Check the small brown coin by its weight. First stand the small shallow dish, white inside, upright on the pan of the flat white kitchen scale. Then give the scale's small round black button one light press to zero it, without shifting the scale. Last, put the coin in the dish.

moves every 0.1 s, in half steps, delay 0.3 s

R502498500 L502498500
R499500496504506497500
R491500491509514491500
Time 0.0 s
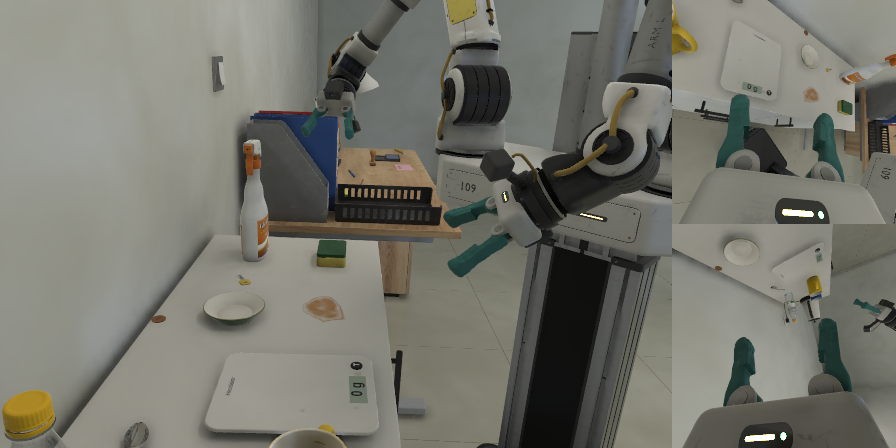C519 R493542508480558421597498474072e552456521 L533557402427561531508463593072e600459415

R480504481516526482500e509488461 L502500498
R471506474523540477493e510484439
R466510468525550473500e508484418
R466512466523556475493
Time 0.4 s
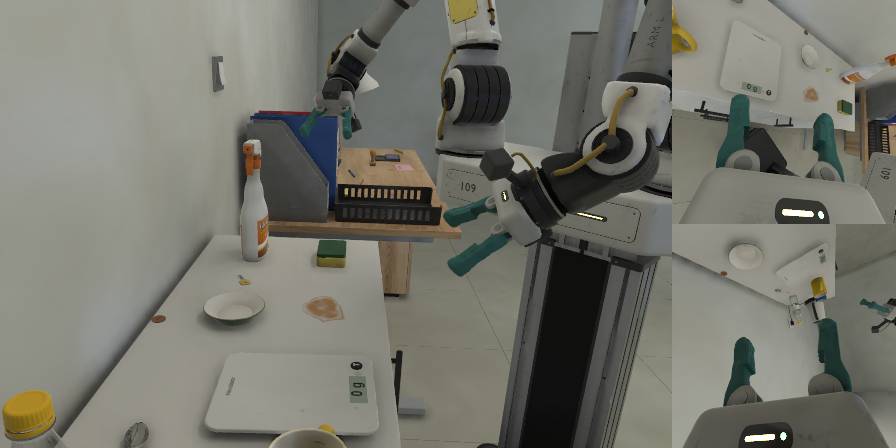C519 R492542507478562425595495468072e552455519 L533557403427561531508464593072e600459416

R466516466521560478500
R468516466518564482493
R468518464516566486500e512504421
R469520460511566489493e512506437
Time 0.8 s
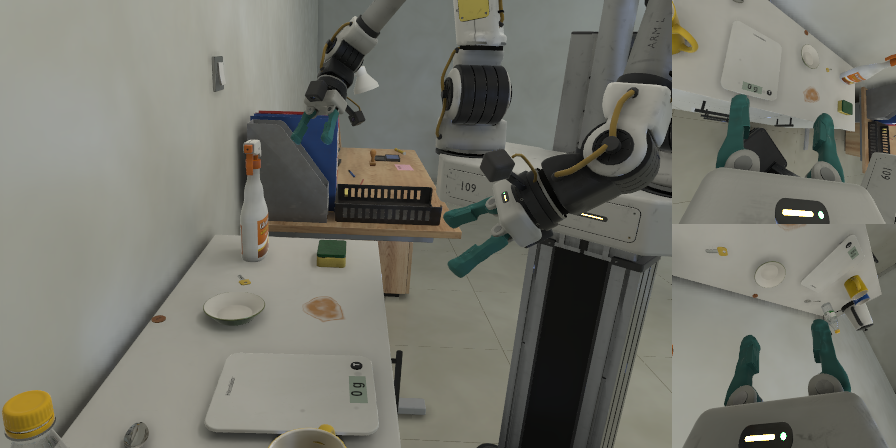C519 R485545501468578446577487437058e554453505 L533557402427561531508463593072e600459415

R469526458507568493500e507508457
R471530458504568497493e498508466
R473532458500568500500
R473536456498568502493
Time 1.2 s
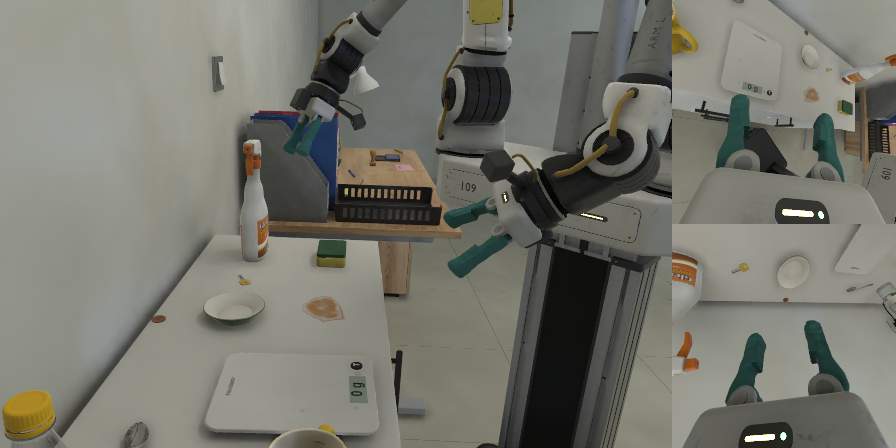C519 R478549493458586470541489410045e556453490 L533557402427561531508463593072e600459415

R473544454493568505500
R478550453489566507492e468534419
R484556452483566508500e473548406
R487560454481564510496
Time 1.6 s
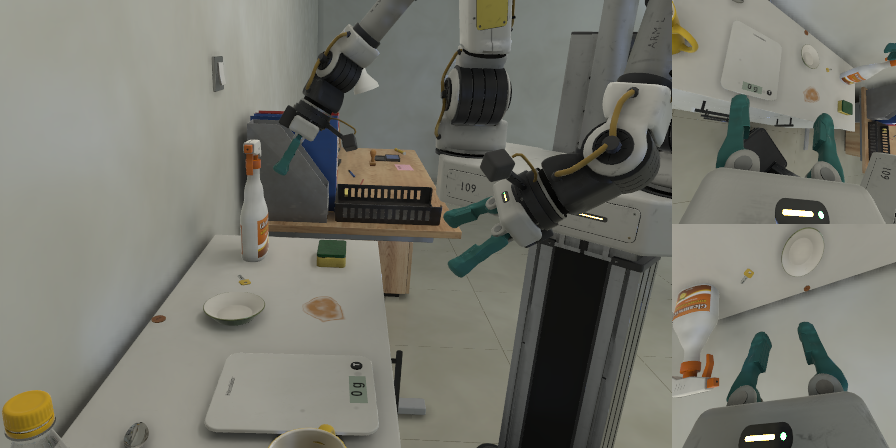C519 R472556485450586492497488401031e554455482 L533557402427561531508464593072e600459416

R489564454477562509500
R491568457472562511500
R495570459469560510500
R499570462467558508500
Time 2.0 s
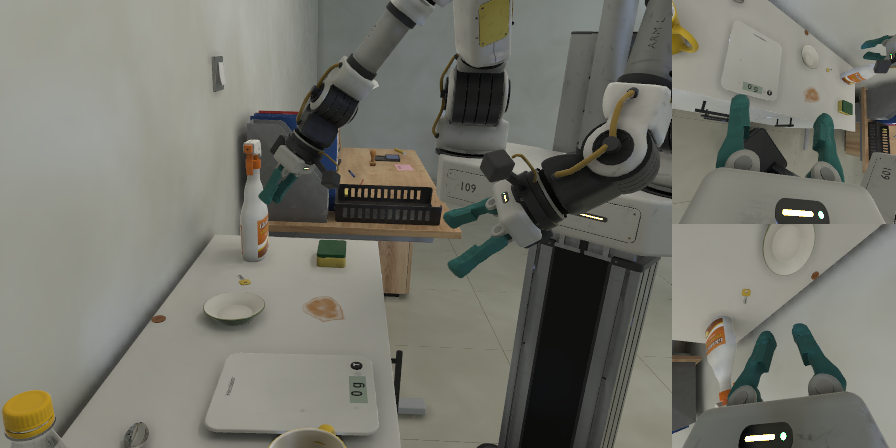C519 R469568475445583506455477414019e548464464 L533557402427561531508463593072e600459415

R500570464465556508500
R504572468465556508500
R507570473463556506500
R511566475463554504500
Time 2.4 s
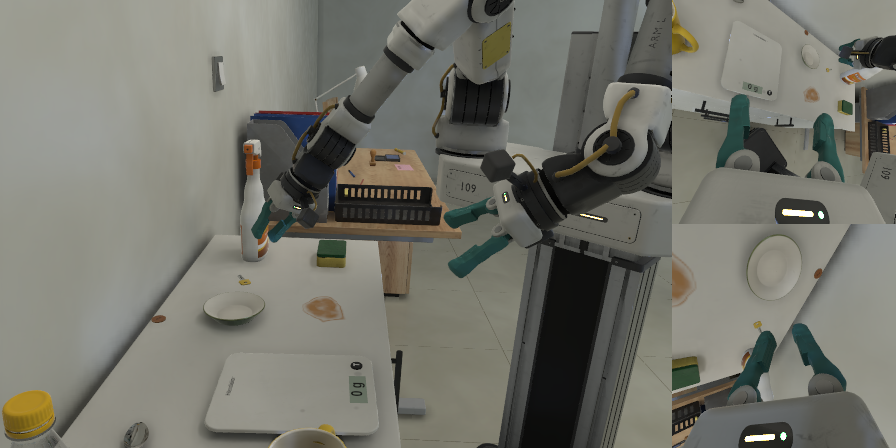C519 R467582467444582512427459445019e546478449 L533557402427561531508463593072e600459416

R511560479465552504500
R512554483468548502500
R509540489474538501500
R507524495482524500500
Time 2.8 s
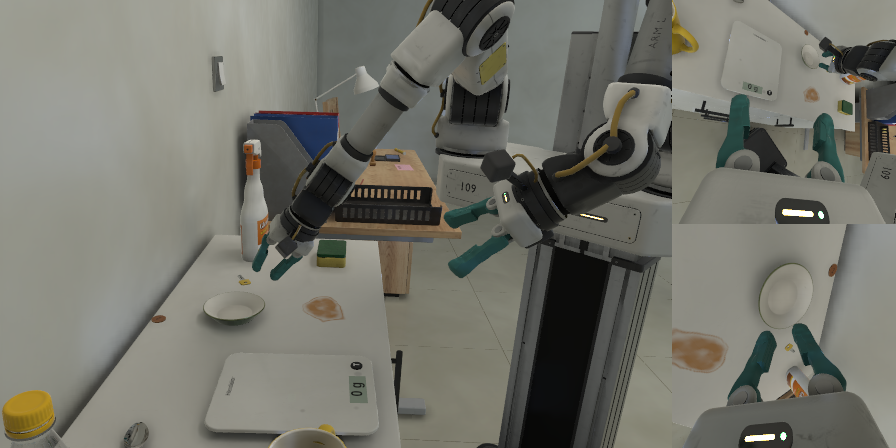C519 R469596462446583512416447488019e542489443 L533557402427561531508463593072e600459416

R504512497490514501500
hold
hold
R502498502
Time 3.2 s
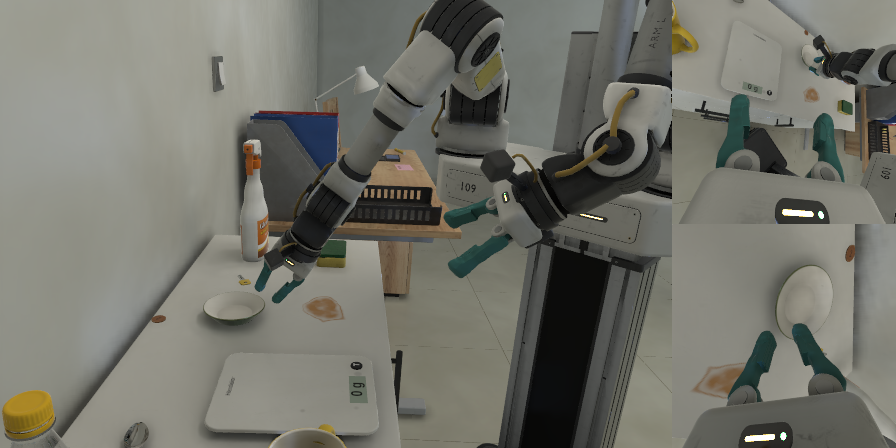C519 R470604460448585512417447516019e539495441 L533557402427561531508463593072e600459416

hold
hold
Re491494507
Re484488512
Re480486516
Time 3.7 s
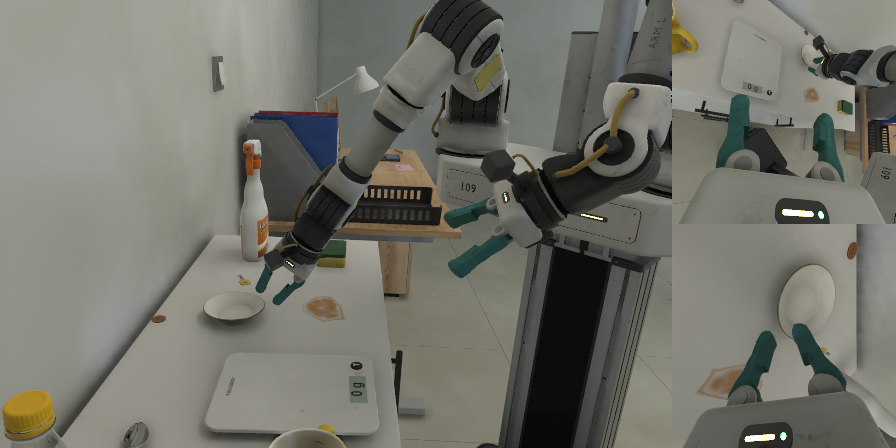C519 R470604460448585512417447518019e539495441 L533557402427561531508463593072e600459416

Re480486516
Re480486516
Re478486517
Re477486519
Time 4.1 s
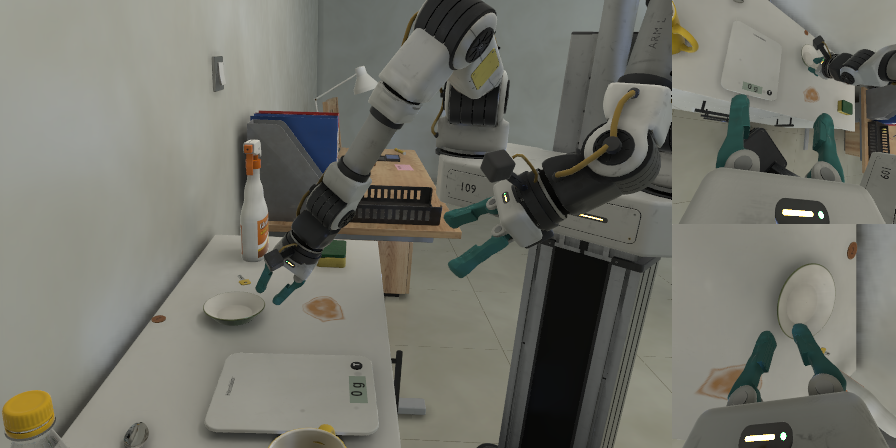C519 R470604460448585512417447518019e537493443 L533557402427561531508463593072e600459416

R500500502e473488523
R498510504497500494500e465494526
R492522503496500487500e454504529
R487536506494500481500e446514532
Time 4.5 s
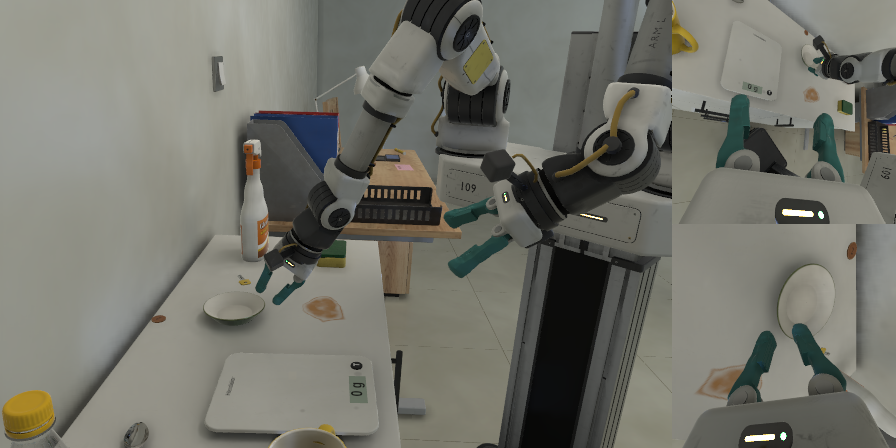C519 R470604460448585512417447518019e531490447 L533557402427561531508463593072e600459416

R485542506494500479500
R487536506496498485500
R494526503
R508512499
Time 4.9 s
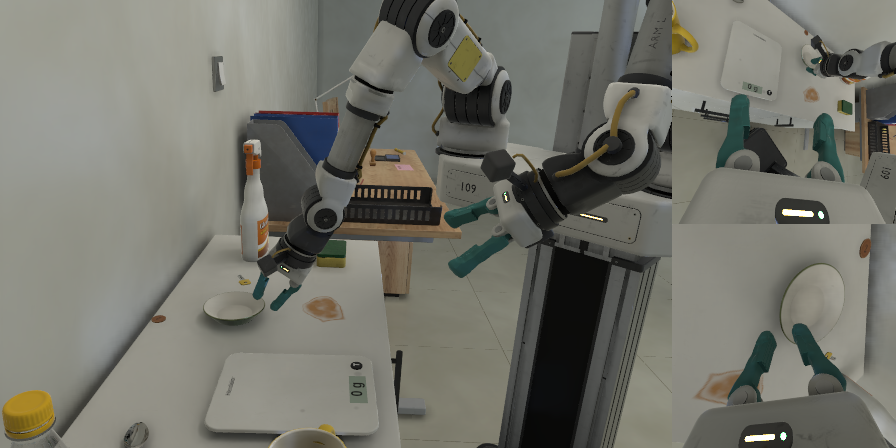C519 R469609460454588510414453519019e524491451 L533557402427561531508463593072e600459416

R525502495
R548498490
R564498484
R577498481
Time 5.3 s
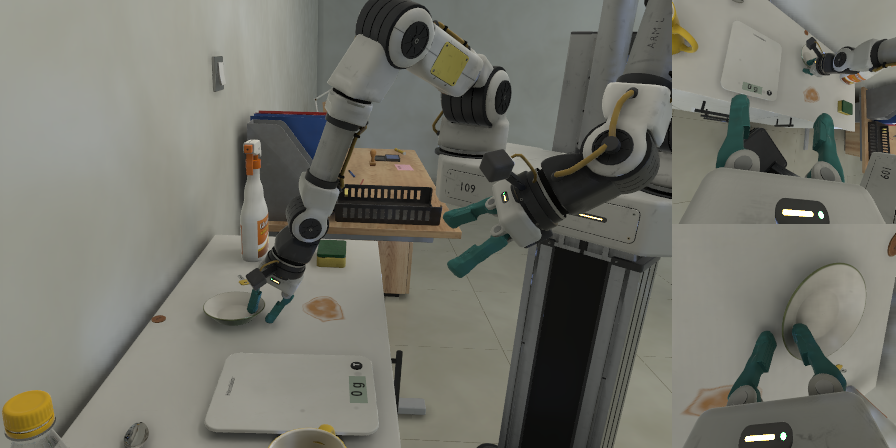C519 R467615461460591508411459519020e518495454 L533557402427561531508463593072e600459416

R581500482
R581500482
R581500482
R581500482
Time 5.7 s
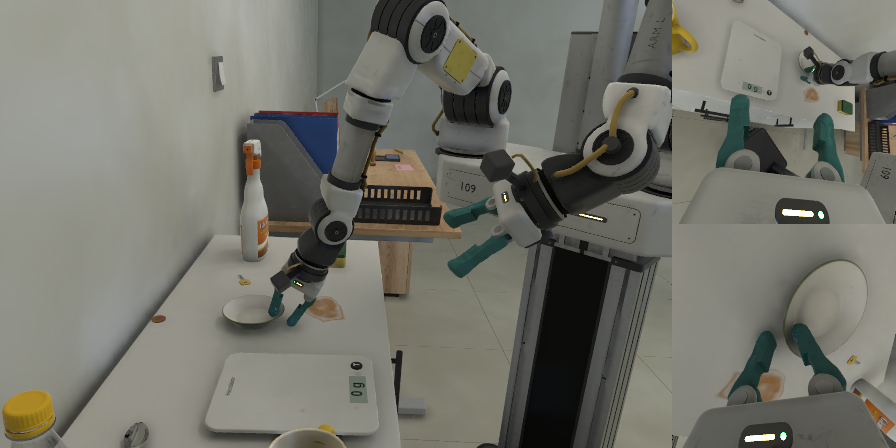C519 R480615457460591508411459519020e526492449 L533557402427561531508463593072e600459416

R583500482e554496474
R581500480e557498477
R581500480e561498477
R581500482
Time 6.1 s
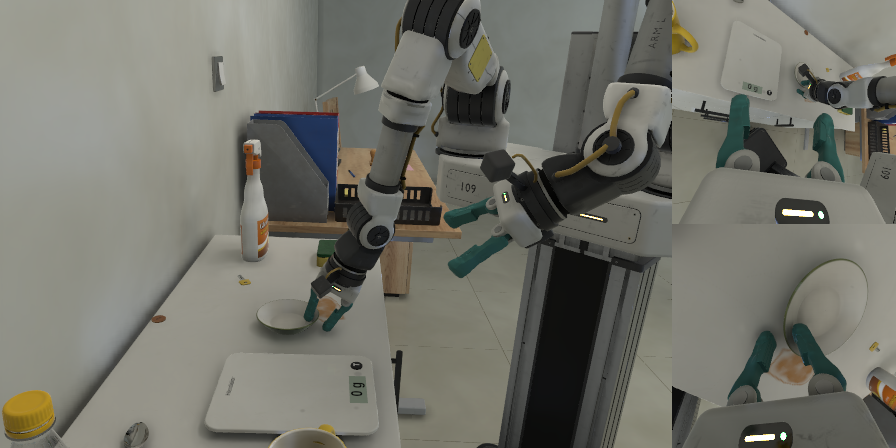C519 R494615454460591508411459519020e534491445 L533557402427561531508463593072e600459416

R579500481
R575502483
R568502484
R554502488503500510500
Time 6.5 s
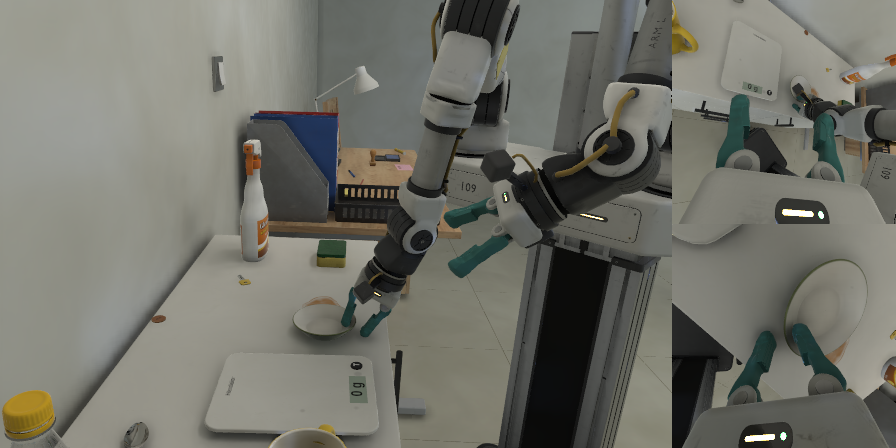C519 R510614450460591508411459519020e546490441 L533557402427561531508463593072e600459415

R539502493506500521500
R527502491506500531500e641550501
R525504491508500535500e586542503
R521504496508500533500e534528498
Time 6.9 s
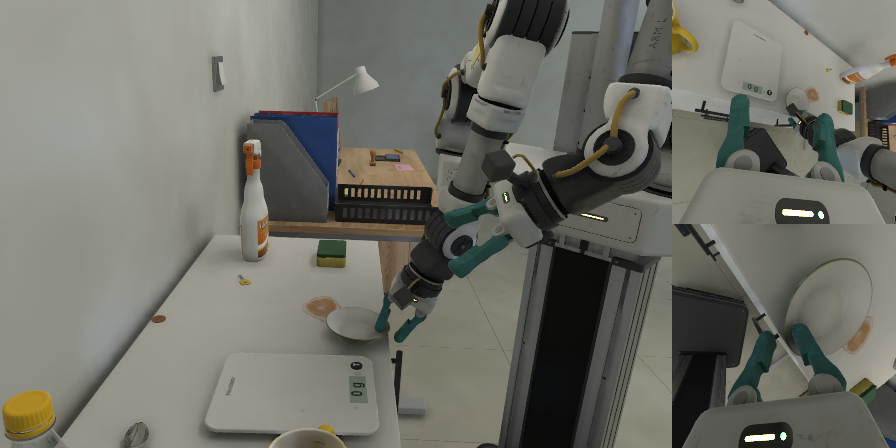C519 R523615447458590509412457519020e563492438 L533557402427561531508463593072e600459415

R514502502507500527500
R502500502505500527500
R494498503507500529500
R489496505508500531500
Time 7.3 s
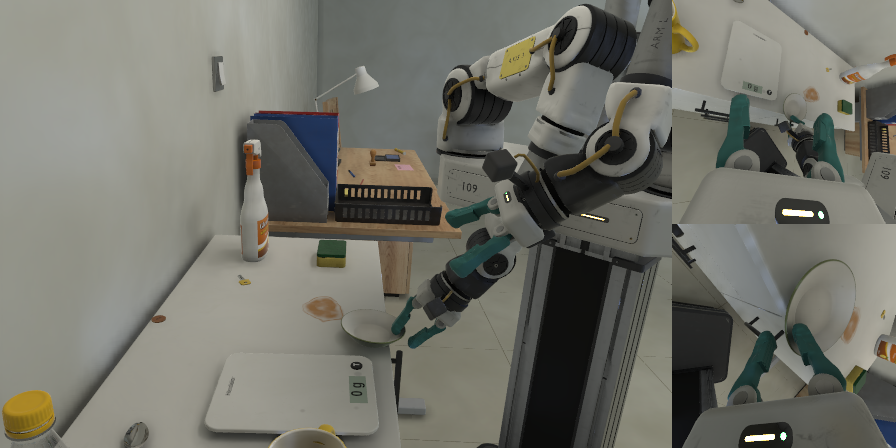C519 R528615446440579513423438516020e581499438 L533557402427561531509463593072e600459415

R487498504508500533500
R487496504506500533500
R489496505507500529500e499540494
R494496503504500519500e487522492
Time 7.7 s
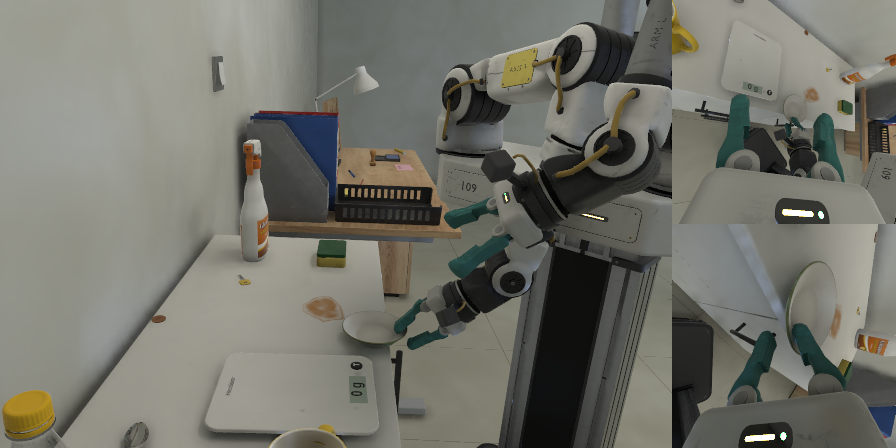C519 R528615446426565516436424513019e583505437 L533557402427561531508463593072e600459415

R498498504
hold
hold
hold
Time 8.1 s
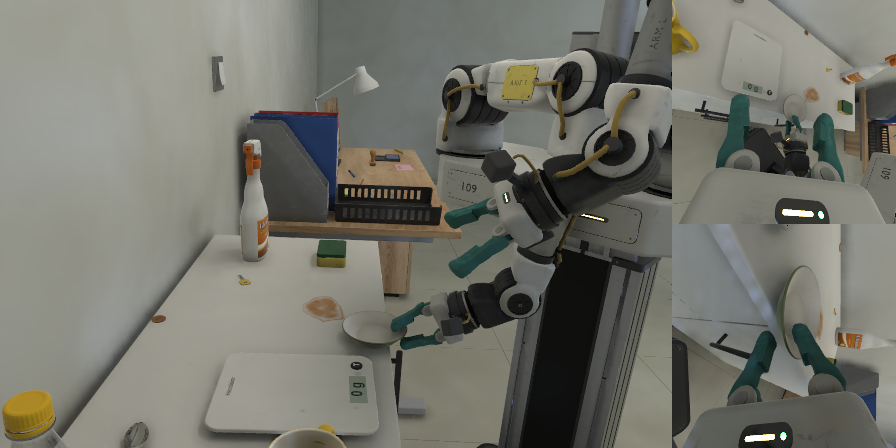C519 R526615447415549518452413510019e583512436 L533557402427561531508463593072e600459415

hold
hold
R500498502
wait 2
R500498502500500500481
hold
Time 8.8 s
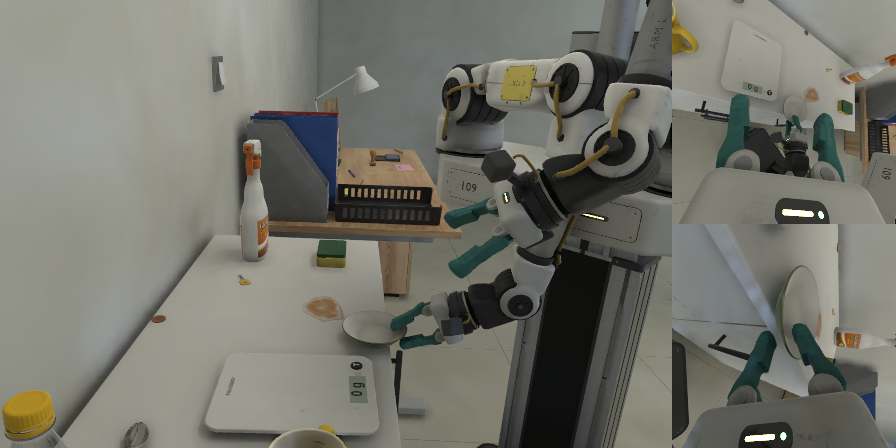C519 R526615447415549518452413510019e583512436 L533557402427561531508463593072e600459415

hold
hold
hold
hold
R498492502
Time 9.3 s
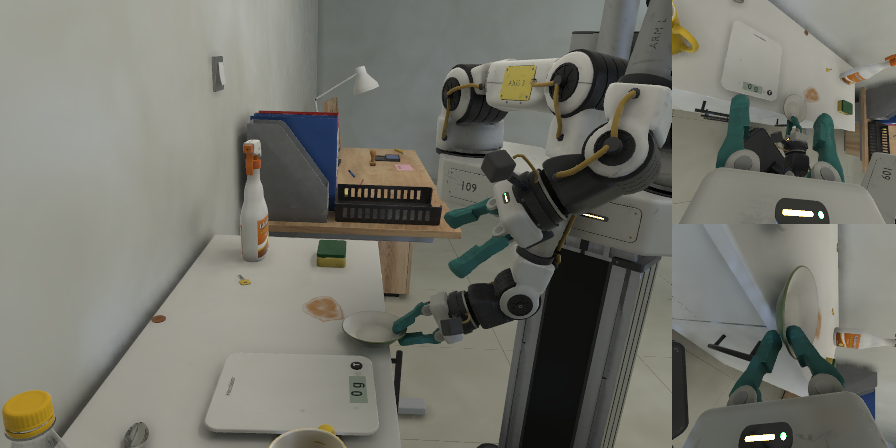C519 R525614447414548518453412510006e583512436 L533557402427561531508463593072e600459415

R492478501
R475458489500498500500
R453440474500492502500
R433436456500484502500e489454509
R423446440500478504500
